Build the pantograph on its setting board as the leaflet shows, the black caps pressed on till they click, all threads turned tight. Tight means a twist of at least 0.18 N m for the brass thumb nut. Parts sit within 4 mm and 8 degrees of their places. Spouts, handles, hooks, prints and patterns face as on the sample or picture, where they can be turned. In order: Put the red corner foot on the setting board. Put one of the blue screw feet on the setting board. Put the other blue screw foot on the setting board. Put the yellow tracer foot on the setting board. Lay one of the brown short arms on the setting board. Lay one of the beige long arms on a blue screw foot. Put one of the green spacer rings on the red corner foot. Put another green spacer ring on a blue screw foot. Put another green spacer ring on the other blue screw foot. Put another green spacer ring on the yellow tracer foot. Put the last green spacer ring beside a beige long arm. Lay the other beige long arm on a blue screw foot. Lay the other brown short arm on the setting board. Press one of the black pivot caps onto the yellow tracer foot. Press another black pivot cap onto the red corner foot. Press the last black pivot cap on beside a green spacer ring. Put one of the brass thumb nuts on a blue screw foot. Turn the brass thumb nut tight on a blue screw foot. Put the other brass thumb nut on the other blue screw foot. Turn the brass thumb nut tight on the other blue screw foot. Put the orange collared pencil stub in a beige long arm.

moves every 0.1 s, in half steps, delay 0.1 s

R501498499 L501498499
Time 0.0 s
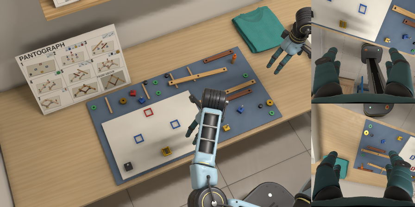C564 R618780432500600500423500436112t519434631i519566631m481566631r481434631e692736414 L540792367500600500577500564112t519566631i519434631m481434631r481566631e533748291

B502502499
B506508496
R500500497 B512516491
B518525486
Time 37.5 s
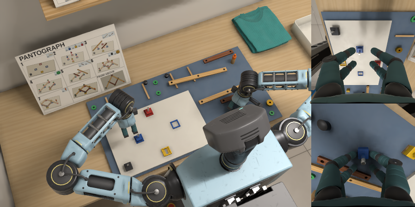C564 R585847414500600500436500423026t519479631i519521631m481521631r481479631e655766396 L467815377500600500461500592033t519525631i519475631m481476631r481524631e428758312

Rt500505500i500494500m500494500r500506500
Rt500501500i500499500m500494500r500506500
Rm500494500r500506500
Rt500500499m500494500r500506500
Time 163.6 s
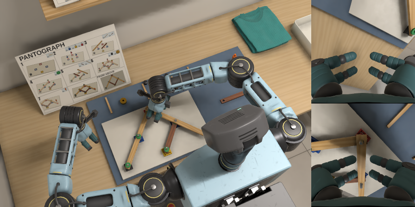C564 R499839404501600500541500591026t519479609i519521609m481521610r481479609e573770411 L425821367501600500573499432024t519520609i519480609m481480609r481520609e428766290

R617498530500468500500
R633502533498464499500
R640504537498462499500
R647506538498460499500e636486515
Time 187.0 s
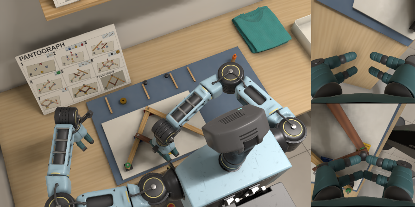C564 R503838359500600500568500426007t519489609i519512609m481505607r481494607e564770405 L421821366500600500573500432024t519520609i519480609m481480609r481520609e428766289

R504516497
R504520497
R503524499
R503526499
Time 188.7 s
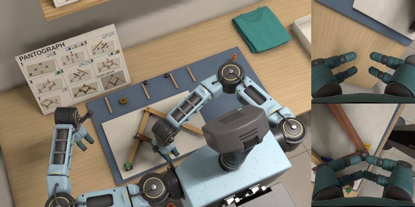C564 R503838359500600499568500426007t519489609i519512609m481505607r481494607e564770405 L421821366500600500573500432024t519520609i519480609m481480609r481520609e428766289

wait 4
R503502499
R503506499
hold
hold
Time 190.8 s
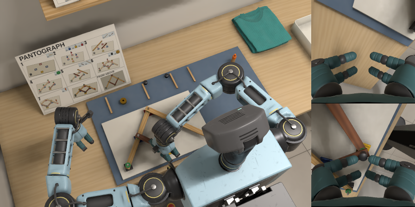C564 R503839359500600499568500426019t519483609i519518609m481514608r481487608e564770405 L421821366500600500573500432024t519520609i519480609m481480609r481520609e428766290

R503494499
R503484499
R503476508500502500500
R502476523499506502500
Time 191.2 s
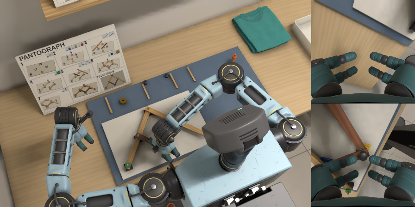C564 R503838359500600499568500426021t519481609i519519609m481518609r481482609e564770405 L421821366500600500573500432024t519520609i519480609m481480609r481520609e428766290

R503482551499512502500
R503490584496520503500
R502496613496526504500
R502502633495532506500
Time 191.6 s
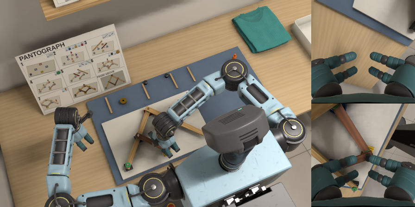C564 R503835364499600499565500424021t519481609i519519609m481518609r481482609e568769407 L421821366500600500573500432024t519520609i519480609m481480609r481520609e428766290

R503504645496534507500
R504506652498536508500
R502508656499536506500
R504508657499536506500
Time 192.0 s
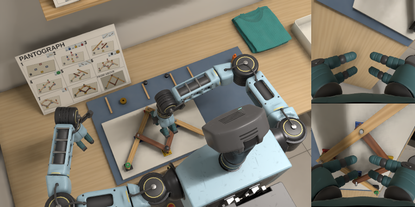C564 R503835388495600496549499413021t519481609i519519609m481518609r481482609e578769413 L421821366500600500573500432024t519520609i519480609m481480609r481520609e428766289

R504508643499532506500
R504506621499528506500
R504504598499522506500
R502504584502520505500
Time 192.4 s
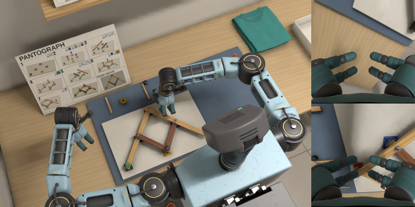C564 R503837411492600496532499405021t519481609i519519609m481518609r481482609e584771415 L421821366500600500573500432024t519520609i519480609m481480609r481520609e428766289

R503502578502518505500
R503504578502518505500
R503504578500518504500
R503504578500518504500
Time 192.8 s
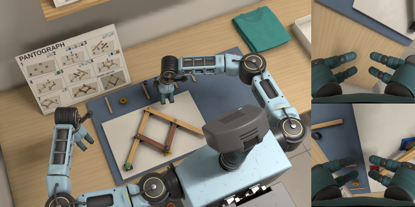C564 R503837425489599497522499403021t519481609i519519609m481518609r481482609e584772415 L421821366500600500573500432024t519520609i519480609m481480609r481520609e428766289

R503504587500522504500
R504506607502526505500
R504510616502528505500
R504512612502526505500
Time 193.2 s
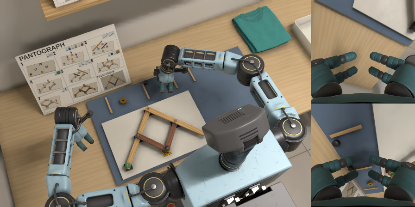C564 R503838439486599497511499401021t519481609i519519609m481518609r481482609e582773414 L421821366500600500573500432024t519520609i519480609m481480609r481520609e428766289

R505516588502520505500
R504520554
R504520527503508504500
hold
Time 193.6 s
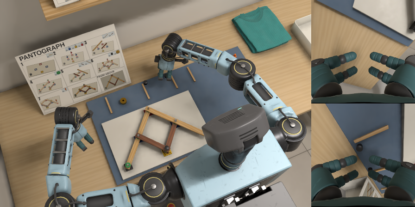C564 R503841454484599499499499400021t519481609i519519609m481518609r481482609e575775411 L421821366500600500573500432024t519520609i519480609m481480609r481520609e428766289

R504506502502502501500
hold
hold
hold
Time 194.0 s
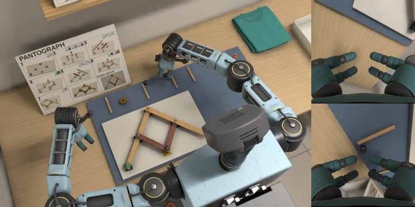C564 R503843456483599500498499400021t519481609i519519609m481518609r481482609e574776410 L421821366500600500573500432024t519520609i519480609m481480609r481520609e428766289

hold
hold
hold
R504496497
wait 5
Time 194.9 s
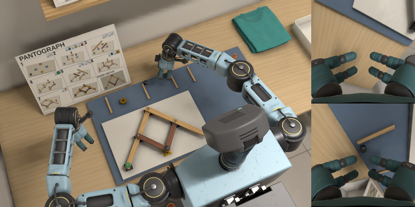C564 R503843455483599500498500400021t519481609i519519609m481518609r481482609e574776410 L421821366500600500573500432024t519520609i519480609m481480609r481520609e428766289

hold
R502510496
R502520496
R500532496
R501538498
R501536498
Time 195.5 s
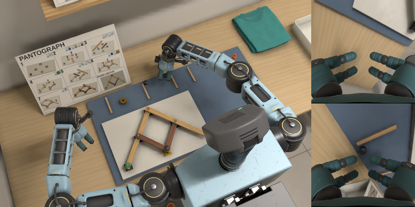C564 R503845455483599500498499400021t519481609i519519609m481518609r481482609e573777409 L421821366500600500573500432024t519520609i519480609m481480609r481520609e428766289

R504530497
hold
hold
hold
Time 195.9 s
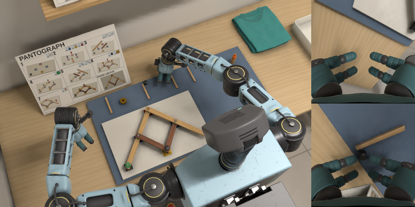C564 R503850455483599500498499400021t519481609i519519609m481518609r481482609e570780407 L421821366500600500573500432024t519520609i519480609m481480609r481520609e428766289

R504500497
hold
hold
hold
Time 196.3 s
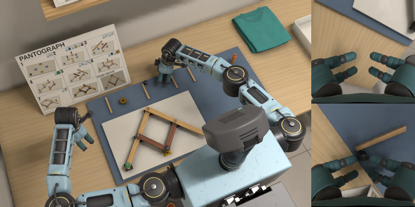C564 R503851455483599500498499400021t519481609i519519609m481518609r481482609e570780407 L421821366500600500573500432024t519520609i519480609m481480609r481520609e428766289

Rt500505500i500495500m500495500r500505500
hold
Rt500505500i500495500
Rt500505500i500495500m500495500r500505500
Rt500505500i500495500m500495500r500505500
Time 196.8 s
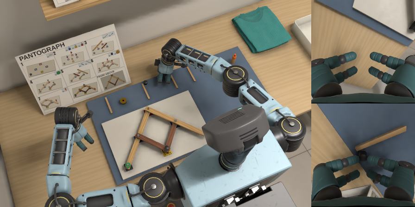C564 R503851455483599500498499400013t519486609i519515609m481514609r481486609e570780407 L421821366500600500573500432024t519520609i519480609m481480609r481520609e428766289

Rt500499500i500501500m500495500
Rt500498500i500501500m500495500r500505500
Rm500495500r500505500
Rm500495500
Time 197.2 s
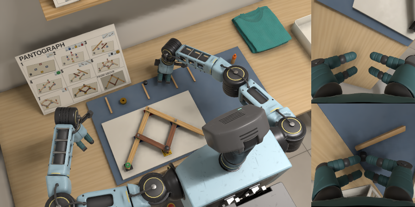C564 R503851455483599500498500400010t519487609i519513609m481509609r481491609e570780407 L421821366500600500573500432024t519520609i519480609m481480609r481520609e428766289

Rt500501499i500499499m500499499r500500499
Rt500503498i500496498m500498497r500502497
hold
R504496497r500503498
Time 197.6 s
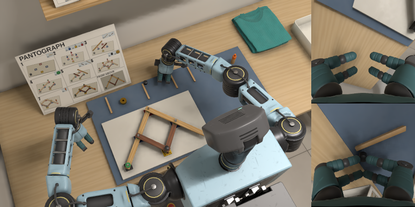C564 R503851455483599500498499400008t519488608i519512608m481506608r481493608e570780407 L421821366500600500573500432024t519520609i519480609m481480609r481520609e428766289

R504490497i500497499m500498499
R501480494t500503499i500496498m500497498r500503498
R496470478m500496498r500504498
R488462458500498500500i500495497m500496497r500504497
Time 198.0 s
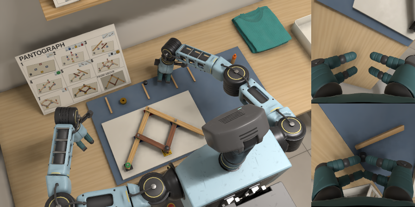C564 R502849455483599500498499400008t519488608i519512608m481506608r481494607e570780407 L421821366500600500573500432024t519520609i519480609m481480609r481520609e428766289

R476456432500496500500t500504498i500494496m500495497r500505497
R468454412t500505497i500493495m500494496
R459450394500496500500i500492495r500506496
R456450384500494500500
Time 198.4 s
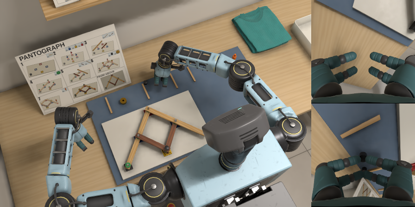C564 R498843445483599500499500400008t519488608i519512608m481505607r481494607e575776411 L421821366500600500573500432024t519520609i519480609m481480609r481520609e428766289

R452448377
R449448374497494501500
R450450376497494501500
R452454382497494501500
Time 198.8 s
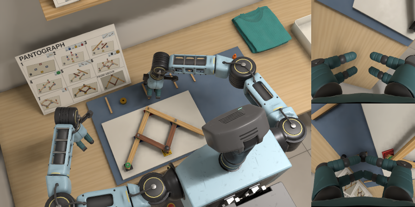C564 R490835426483599500502500400008t519488608i519512608m481505607r481494607e575772411 L421821366500600500573500432024t519520609i519480609m481480609r481520609e428766289

R458464396
R465476413500496500500
R480492443
R489506468
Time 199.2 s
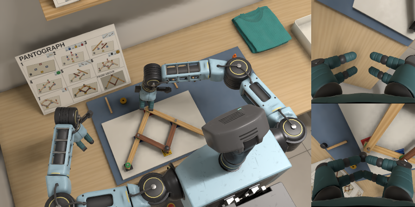C564 R483830410483599499504500400008t519488608i519512608m481505607r481494607e570769409 L421821366500600500573500432024t519520609i519480609m481480609r481520609e428766289

hold
hold
R504502497
hold
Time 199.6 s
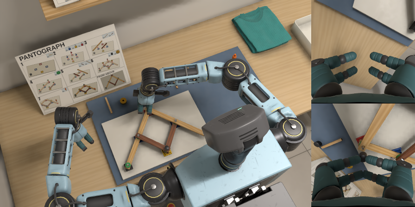C564 R482831408483599499505500400008t519488608i519512608m481505607r481494607e568769408 L421821366500600500573500432024t519520609i519480609m481480609r481520609e428766289

hold
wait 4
R504510500
R509520500
R509526500
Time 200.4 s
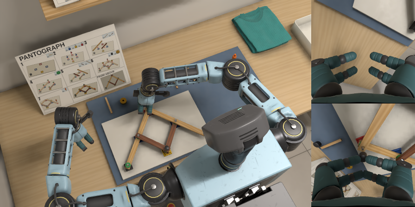C564 R482832407483599499505500400008t519488608i519512608m481505607r481494607e568770408 L421821366500600500573500432024t519520609i519480609m481480609r481520609e428766289

R509528500
R504524500
R504520500
R503512499
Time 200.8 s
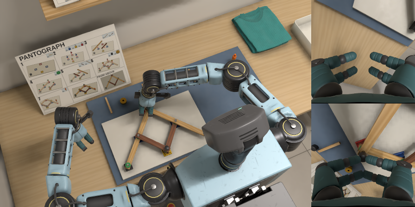C564 R483836408483599499505500400008t519488608i519512608m481505607r481494607e569772408 L421821366500600500573500432024t519520609i519480609m481480609r481520609e428766289

hold
hold
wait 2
R503504499
R503510499
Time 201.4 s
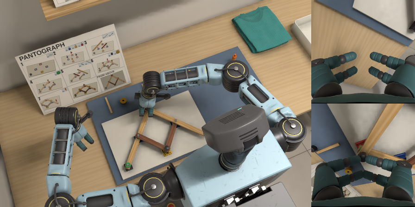C564 R483837408483599499505500400008t519488608i519512608m481505607r481494607e569773408 L421821366500600500573500432024t519520609i519480609m481480609r481520609e428766289

R503514499
R503514499
R503518499
R503522499
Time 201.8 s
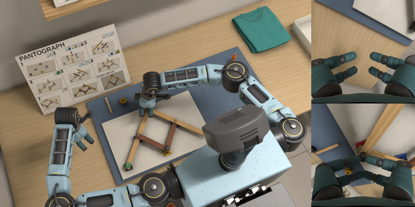C564 R483838408483599499505500400008t519488608i519512608m481505607r481494607e568773407 L421821366500600500573500432024t519520609i519480609m481480609r481520609e428765289

R503526499
R503528499
hold
R503524499
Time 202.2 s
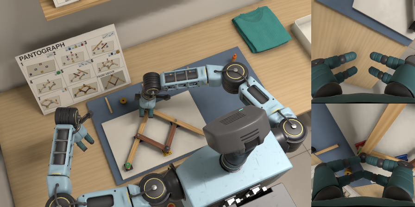C564 R483839408483599500505500400008t519488606i519512606m481505607r481494607e568774407 L421821366500600500573500432024t519520609i519480609m481480609r481520609e428765290

R503516499
R503506499
R503498499
R503490499
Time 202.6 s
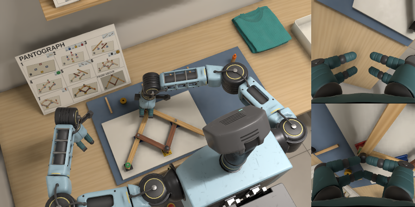C564 R483839408484599499505500400008t519488606i519512606m481505607r481494607e568774407 L421821366500600500573500432024t519520609i519480609m481480609r481520609e428766290

R503490499
R503490499
hold
hold
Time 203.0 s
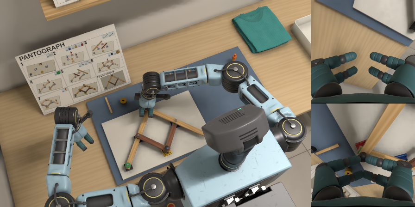C564 R483838408484599499505500400008t519488608i519512608m481505607r481494607e568773408 L421821366500600500573500432024t519520609i519480609m481480609r481520609e428766289

hold
hold
hold
hold
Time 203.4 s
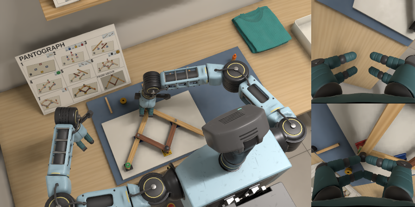C564 R483838408483599499505500400008t519488608i519512608m481505607r481494607e569773408 L421821366500600500573500432024t519520609i519480609m481480609r481520609e428766289

R503498499
hold
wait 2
R503502499
R503504499
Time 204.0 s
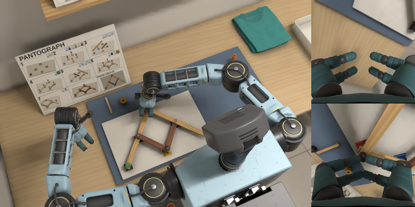C564 R483838408483599499505500400008t519488608i519512608m481505607r481494607e569773408 L421821366500600500573500432024t519520609i519480609m481480609r481520609e428766289

R503506499
hold
hold
hold
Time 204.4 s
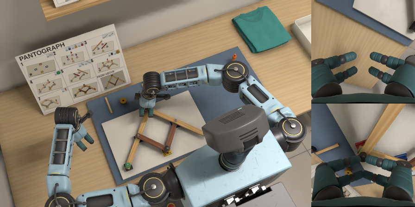C564 R483838408483599499505500400008t519488608i519512608m481505607r481494607e569773408 L421821366500600500573500432024t519520609i519480609m481480609r481520609e428766289

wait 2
Rt500503498i500496497m500497498r500503498
Rt500500501i500500501m500499500r500499500
Rt500498500i500502500m500502500r500498500
Rt500495500i500505500m500504500r500496500
Rt500492500i500507500m500510500r500491500
Rt500496501i500508501m500510501r500491501
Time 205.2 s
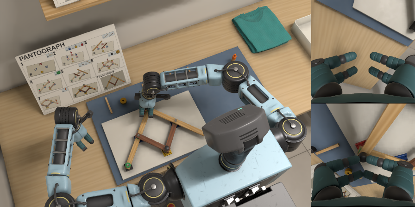C564 R483839408483599499505500400013t519485609i519514608m481508608r481491608e568773408 L421821366500600500573500432024t519520609i519480609m481480609r481520609e428766289

Ri500502500
Rt500501500
Ri500498500 L507500504
L513502513
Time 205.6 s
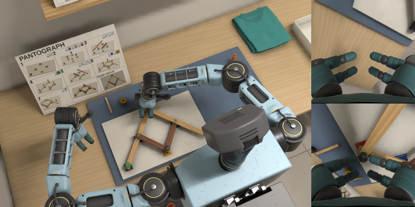C564 R483839408483599499505500400020t519482609i519518609m481517609r481483609e568773408 L421821366500600500573500432024t519520609i519480609m481480609r481520609e428766289

R503492499 L529506532
R503482499 L545512556
R508474502 L563518579
R520472505499500497500 L577522597
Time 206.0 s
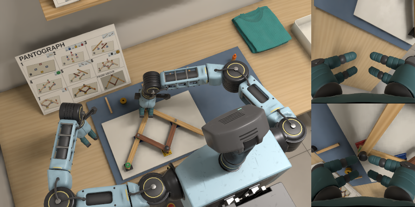C564 R483837408483599499505500400018t519483609i519517609m481517609r481483609e569773408 L426822372500600500573500432024t519520609i519480609m481480609r481520609e427766294

R540472514 L584524605
R564470523500498496500 L588526609e508506618
R589470536501500494500 L590526610e518502625
R606472542500500491500 L590524610e527508623
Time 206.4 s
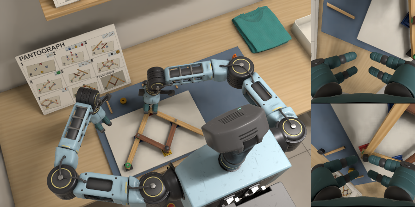C564 R489833410484599499505500400018t519483609i519517609m481517609r481483609e573770410 L438827388500600499573500432024t519520609i519480609m481480609r481520609e427767310

R620472547501500489500 L590524610e536508624
R625472549499500488500e597476529 L590526610
R627472550499500488500e601476522 L590526610
R629472551499500488500e600472515 L589526612
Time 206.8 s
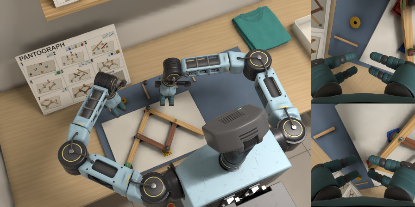C564 R507828418489599500505500400018t519483609i519517609m481517609r481483609e588767416 L452831406500600499573499432024t519520609i519480609m481480609r481520609e432768330

R631474550499500488500 L589526612
R631474550499498488500 L587526611
R628474549499500488500 L587524608
R620476547501500489500 L584526605
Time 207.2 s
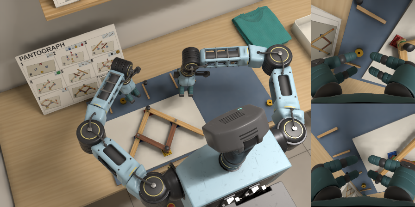C564 R527824426494600500505500400018t519483609i519517609m481517609r481483609e605763418 L465835424500600499573499432024t519520609i519480609m481480609r481520609e444770349

R601478540501500489500 L578526595
R575484529 L566526582
R547490517 L550526561
R523494507 L529528535
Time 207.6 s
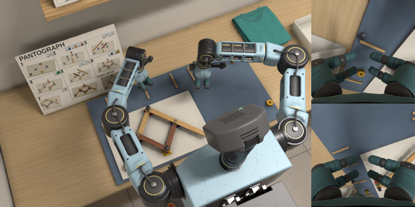C564 R543821433499600500505500400018t519483609i519517609m481517609r481483609e618762417 L477840439500600499573499432024t519520609i519480609m481480609r481520609e462774363

L512522515
L503514504502498501500
hold
hold
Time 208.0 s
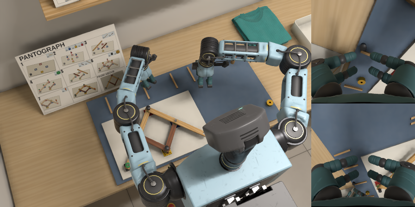C564 R545821433500600500505500400018t519483609i519517609m481517609r481483609e620761416 L480843443500600500573500432024t519520609i519480609m481480609r481520609e471776367

hold
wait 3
L498498495
R496500498
L498498495
